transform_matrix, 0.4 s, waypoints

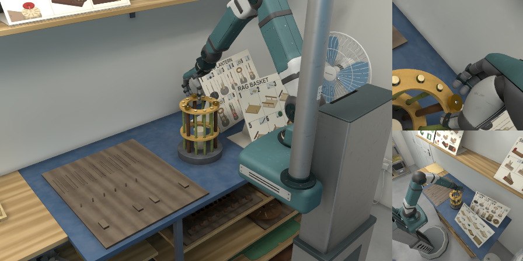R 631 -58 1093, 1 -11 -99, 100 3 1, 45, tips 13 17 124, 22 78 125, 3 77 125. Base. Camera -540 907 1764, 67 -56 -48, -65 -76 -2
matrix: -0.024 1.000 0.010 0.631 0.994 0.025 -0.109 -0.058 -0.109 0.007 -0.994 1.093; gripper: 0.045; thumb: 0.013 0.017 0.124; index: 0.022 0.078 0.125; middle: 0.003 0.077 0.125
base: 0.000 0.000 0.000

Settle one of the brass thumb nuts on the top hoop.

matrix: -0.024 1.000 0.010 0.631 0.994 0.025 -0.108 -0.058 -0.108 0.007 -0.994 1.101; gripper: 0.044; thumb: 0.015 0.016 0.124; index: 0.021 0.077 0.125; middle: 0.004 0.076 0.125
